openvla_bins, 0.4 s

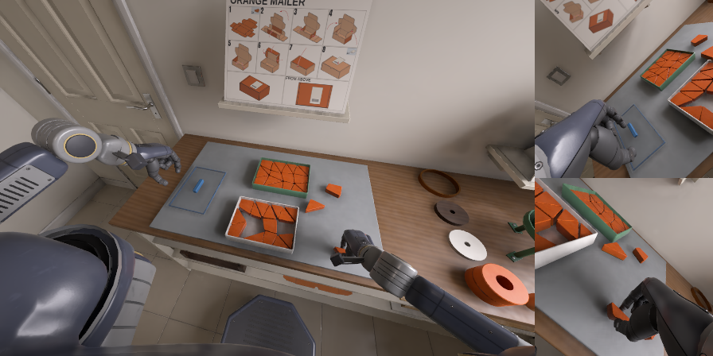R 263 247 612, 0 64 77, 10 -77 64, 4, tips 15 32 125, 16 57 126, 6 44 74, -10 40 65, -21 39 59. L -289 -8 535, 0 64 76, -39 71 -59, 22, tips 15 -21 125, 15 -73 126, 6 -43 74, -10 -40 66, -21 -39 60. Base. Head 13 50. Camera 669, 0 -64 -77

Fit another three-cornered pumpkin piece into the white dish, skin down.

129 112 109 128 128 128 0 128 131 127 128 125 127 128 128 125 128 128 126 129 128 126 128 128 128 128 128 128 59 128 128 128 128 128 128 128 128 128 128 128 128 128 128 128 128 128 128 128 128
